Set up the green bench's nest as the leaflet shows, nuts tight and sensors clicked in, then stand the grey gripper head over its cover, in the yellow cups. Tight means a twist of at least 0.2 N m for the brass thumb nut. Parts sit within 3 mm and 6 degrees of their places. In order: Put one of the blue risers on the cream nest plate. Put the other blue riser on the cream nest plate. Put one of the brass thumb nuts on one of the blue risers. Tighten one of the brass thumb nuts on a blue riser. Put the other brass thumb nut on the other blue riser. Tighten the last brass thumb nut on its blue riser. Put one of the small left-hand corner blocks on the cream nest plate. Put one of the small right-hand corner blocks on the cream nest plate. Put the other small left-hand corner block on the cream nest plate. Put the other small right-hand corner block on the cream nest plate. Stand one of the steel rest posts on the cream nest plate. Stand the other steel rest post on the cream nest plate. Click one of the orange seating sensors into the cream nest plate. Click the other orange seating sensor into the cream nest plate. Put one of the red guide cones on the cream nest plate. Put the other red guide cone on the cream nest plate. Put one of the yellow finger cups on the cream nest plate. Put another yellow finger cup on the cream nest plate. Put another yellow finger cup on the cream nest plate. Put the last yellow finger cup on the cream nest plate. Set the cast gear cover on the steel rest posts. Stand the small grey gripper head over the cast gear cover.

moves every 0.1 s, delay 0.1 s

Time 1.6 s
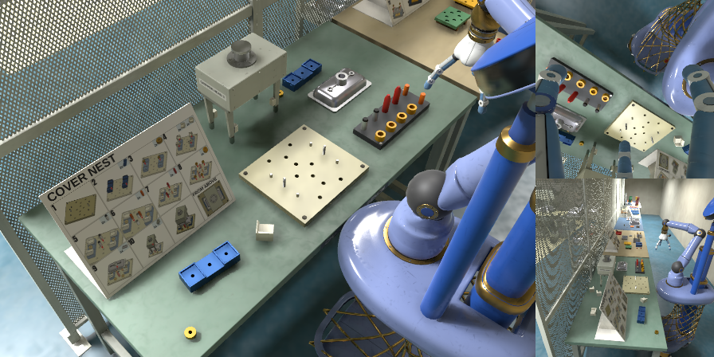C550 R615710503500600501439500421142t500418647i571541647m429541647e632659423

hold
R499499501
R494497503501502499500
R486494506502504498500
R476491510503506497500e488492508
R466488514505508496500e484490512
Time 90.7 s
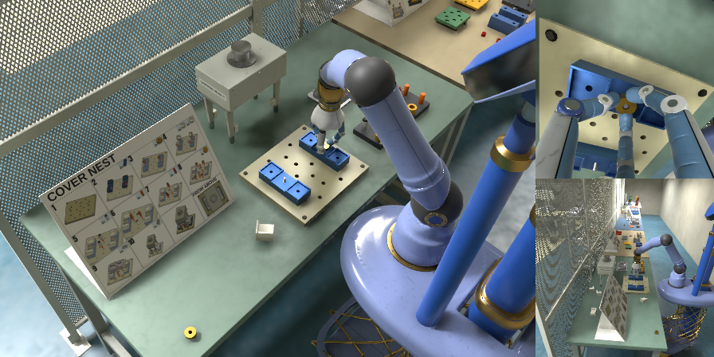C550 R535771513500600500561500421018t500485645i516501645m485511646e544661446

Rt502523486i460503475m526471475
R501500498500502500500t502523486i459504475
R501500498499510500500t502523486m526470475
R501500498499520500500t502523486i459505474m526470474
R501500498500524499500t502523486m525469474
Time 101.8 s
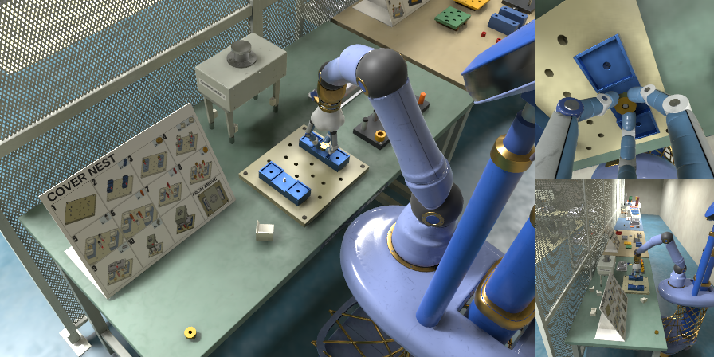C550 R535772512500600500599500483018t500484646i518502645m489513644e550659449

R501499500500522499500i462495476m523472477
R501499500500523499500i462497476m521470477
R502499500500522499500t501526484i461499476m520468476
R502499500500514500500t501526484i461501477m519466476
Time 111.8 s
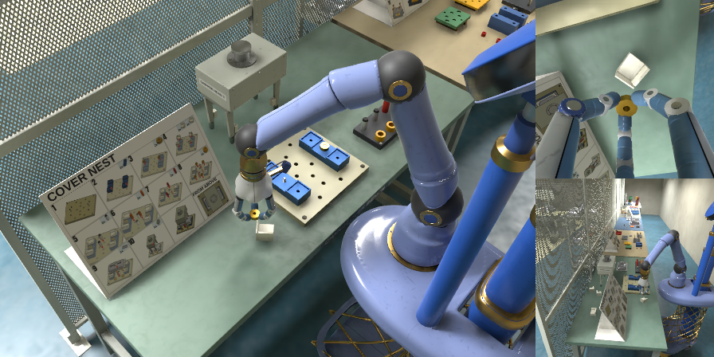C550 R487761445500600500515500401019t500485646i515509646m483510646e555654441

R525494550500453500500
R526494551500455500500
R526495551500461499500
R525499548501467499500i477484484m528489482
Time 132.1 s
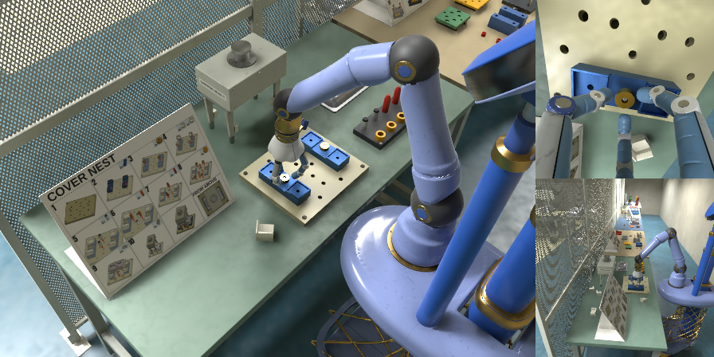C550 R506768481498600501557502418035t500475647i522513647m478513647e564654453

R500508500499459500500e503504516
R500507500500472500500e506505518
Re505503513
R501501500500497500500
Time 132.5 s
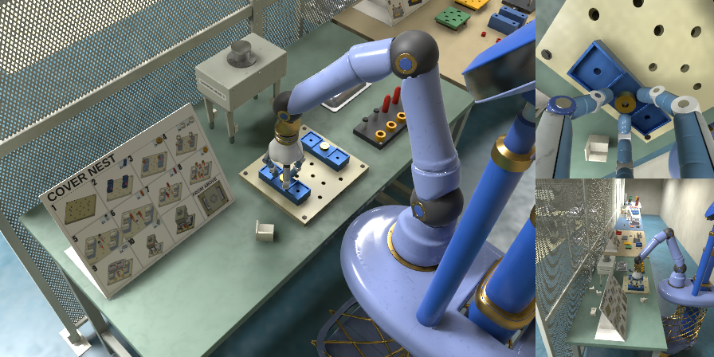C550 R506771481498600500590501457034t500475646i522513647m478513647e565655459

hold
hold
Rt500504500i495498500m504498500
hold
Rt500505500i495497500m505498500
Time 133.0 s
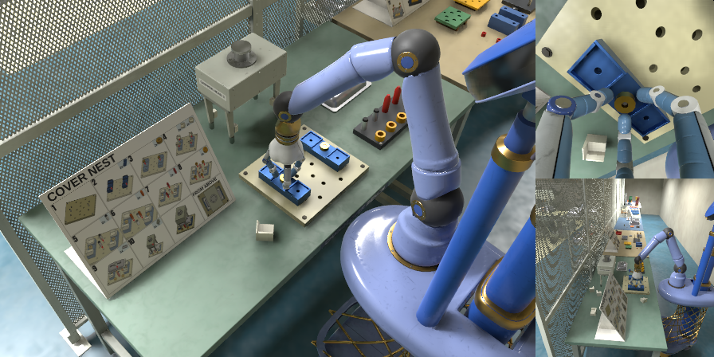C550 R506771481498600500591502458033t500475646i522512647m478512647e566655460

Rt500505500i495497500m505497500
Rt500502500i495497500m504497500
Rt500499500i499499500m505497500
Rt500505498i493496497m506497497
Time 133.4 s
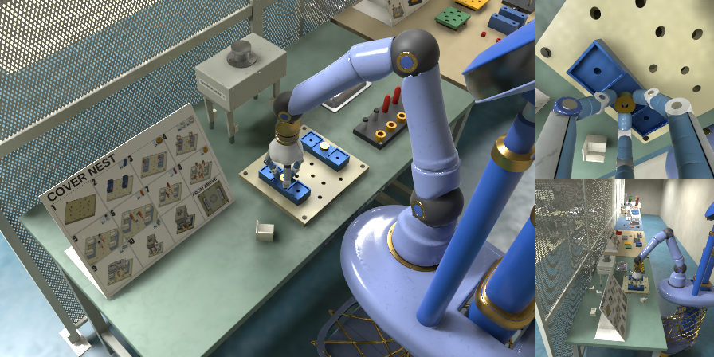C550 R506771481498600500591501458023t500479647i517510648m484509647e566656460

Rt500514494i484490490m515491491
Rt500521490i476486484m522487485
Rt500516492i480489488m518490489
R500499500500507500500
R500500500500519500500t500515493e502500501
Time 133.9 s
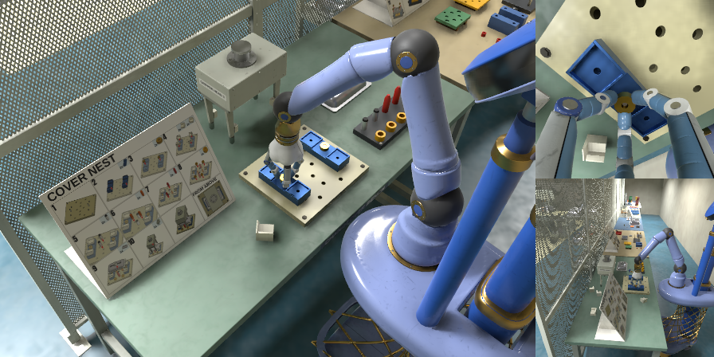C550 R506771481498600500591501458020t500481646i516509647m485508646e566656460

R500500500500534501500
R500500500500547501500
R500500499500555500500t500516492i480488487m519489488
R500499499500557500500t500518491i477487485m521488486
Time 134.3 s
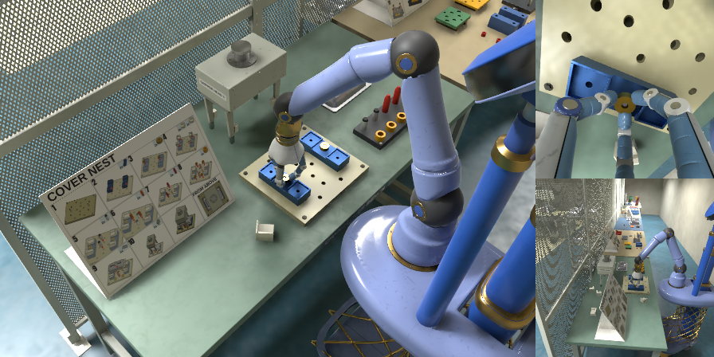C550 R506771481498600500564502423020t500481646i516509647m485509646e566655459

R500499499500557500500t500520489i475486483m523486484
R500500499500558500500t500521489i473486482m524486483
R500499499500558499500
R500499500500558499500i474485483
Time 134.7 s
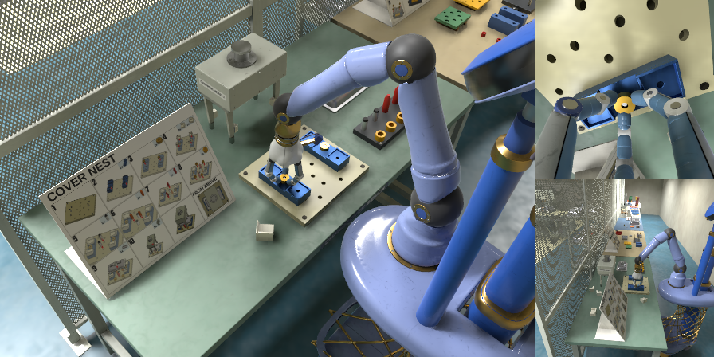C550 R506771481499600502476501403019t500481646i515509646m485508646e563655454

R500499499500557500500
R500499499500557500500
R500499499500558500500
R500499499500557500500
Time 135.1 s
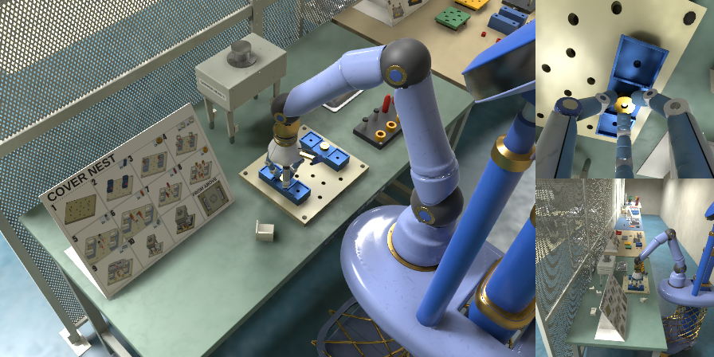C550 R506771481500600502417501444019t500481646i515509646m485508646e560655451

R500499499501557500500
R499499499500558499500i475484483m526488483
R499499499500558500500
R499499500500557500500
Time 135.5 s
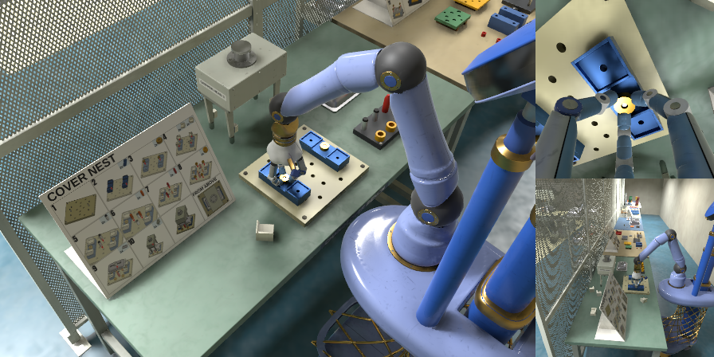C550 R506771481502600501406502534019t500481646i515508646m485508646e557655448

R500499499500557500500
R499499499500557500500
R500499500501557500500i473488483m524484483
R499499500501558499500i473489483m523482483
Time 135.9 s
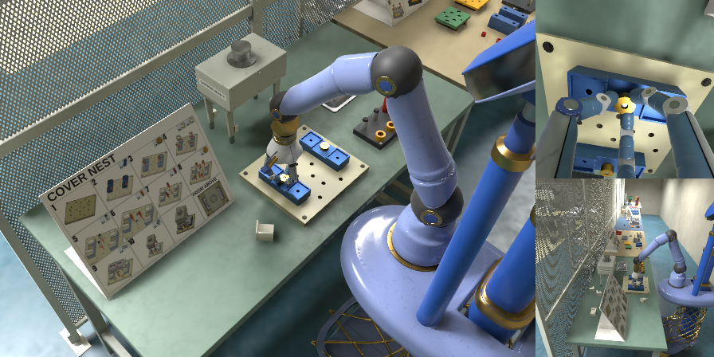C550 R506771481502600499461502592019t500483646i516506646m487512646e555655446

R499499500500557500500i472490483
R500499500500557500500
R500499500500557500500
R500500499500558499500i472490483m523481483
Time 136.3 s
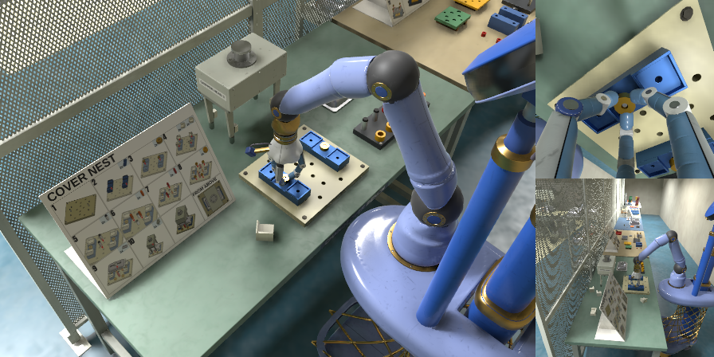C550 R506771481501600498542502591019t500483646i516506646m486511646e553655443

R500500499500557500500e493501487
R500500499501558500500
R500500499501558499500i472491483m523480483
R500500499500557499500
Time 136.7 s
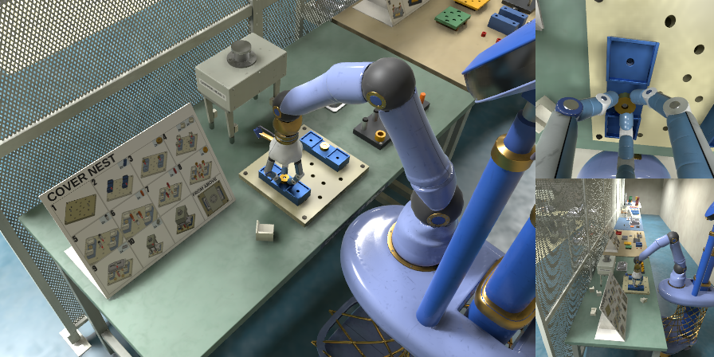C550 R505771481499600498595502530019t500483646i516507646m486511646e550656438

R500500499500557499500
R500500499500557500500
R500500498500553500500e490505483
R500500498500542499500e486508479
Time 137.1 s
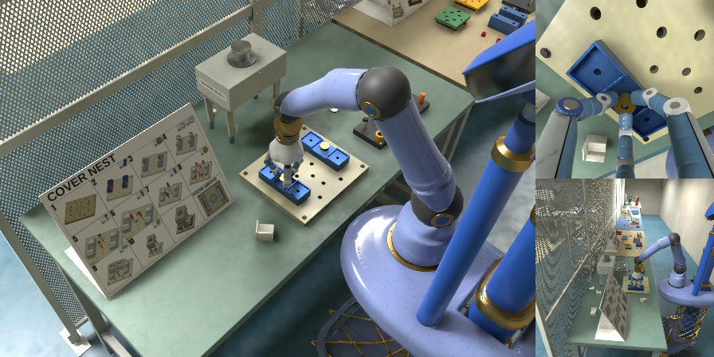C550 R506771481498600499591502459019t500483646i515508646m485510646e548657433

R500500498500528499500i472491483m523480482e486509481
R500500499500513500500
R500500499500503500500
hold
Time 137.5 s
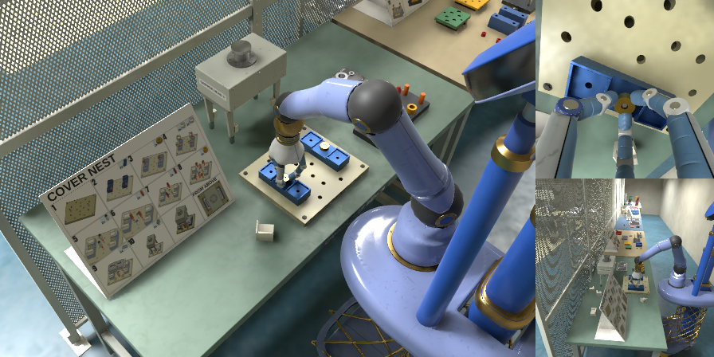C550 R506771481497600500565502424019t500483646i515508646m485510646e543659427

hold
Rt500510496i485495493m513490493
Rt500501500i499500500m501500500
Rt500499500i501500500m499500500
Rt500499500i501501500m499500500
Rt500498499i501501499m498500499
Rt500498499i501502499m498501499
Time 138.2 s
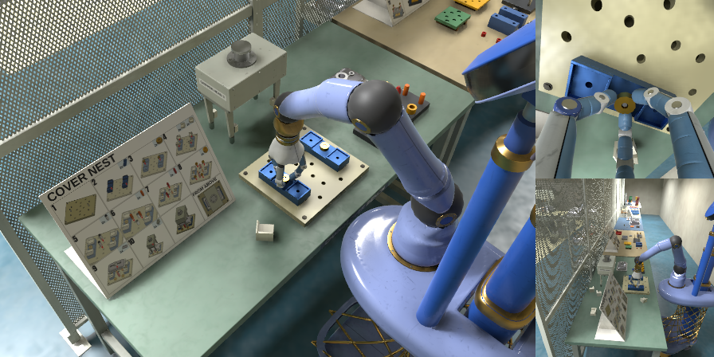C550 R506771481498600500565502424024t500480647i518509647m483510647e543659426

R500500499t500495500i504504500m495502500
Rt500495500i505504500
R500500500i504503500
Rt500496501i501501500
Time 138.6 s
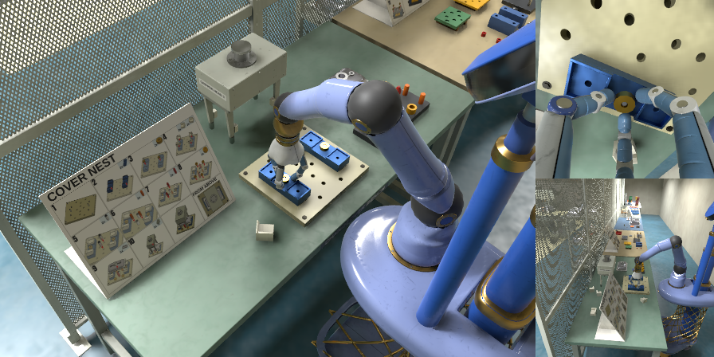C550 R505771480498600500565502424031t500477646i521512647m479512646e543659426

R500498501500493500500t500496501e498501498
R500495501500481500500t500495502e500500498
R500493500500465500500e506496504
R500493500500452500500t500499501e511493511
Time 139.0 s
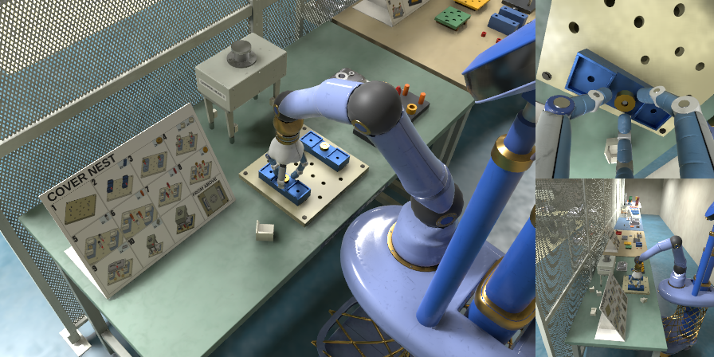C550 R505770481498600500574502433035t500474646i522513646m478512647e543659426

R500495500499445501500t500502500e513492517
R499498501499442501500e512494518
R500499501500441501500
R500499500500440501500
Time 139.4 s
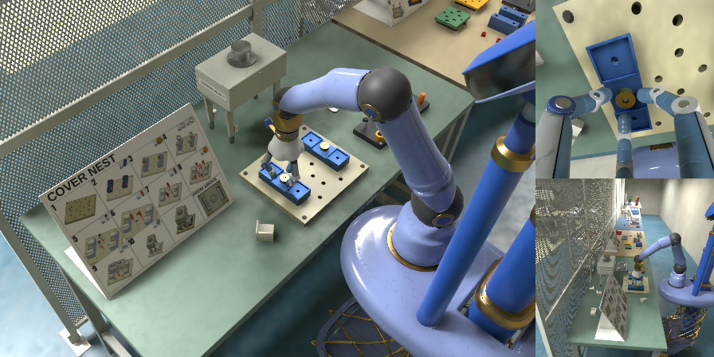C550 R505768481499600498599502512035t500474647i522513646m478512647e548657432

R500499500500441500500
R500500500500442500500
R500500500500442501500
R500500500499441501500
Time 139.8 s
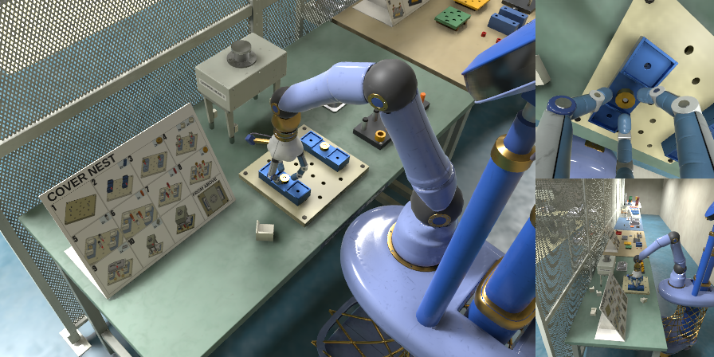C550 R505768481501600498556501583035t500474647i522513646m478512647e551655436

R500500500499441500500
R499500500500441500500
R499499500500441501500
R500499500500441500500
